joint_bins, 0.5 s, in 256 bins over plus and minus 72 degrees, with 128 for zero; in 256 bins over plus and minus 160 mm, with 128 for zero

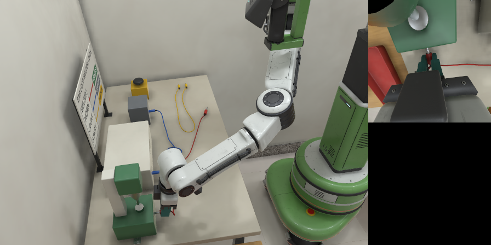R joints -73 77 105 56 -91 -58 17, 826 385 52, 21 0 -98, -1 -100 -1, 14. Torso joints 476. Base. Camera 776 954 910, -5 -76 -65, -99 13 -7

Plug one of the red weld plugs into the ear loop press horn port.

134 127 125 119 127 127 131 0 128 128 128 128
